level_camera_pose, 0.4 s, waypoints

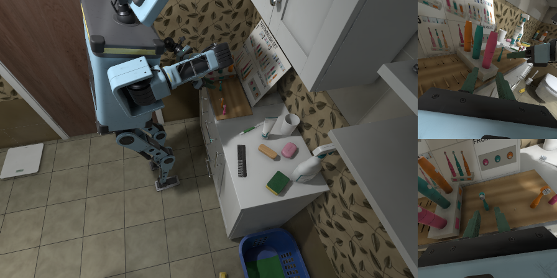R 33 904 955, 82 55 16, 20 -1 -98, 32. L -54 894 1132, 83 20 -53, -54 1 -84, 40. Base. Camera 974, 1 84 55, 100 -1 0
R508726489582555516520499402032 L487724533583520447446501416040 B500500500

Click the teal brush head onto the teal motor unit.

R519737492579557523528500404032 L487724533583520447446500416040
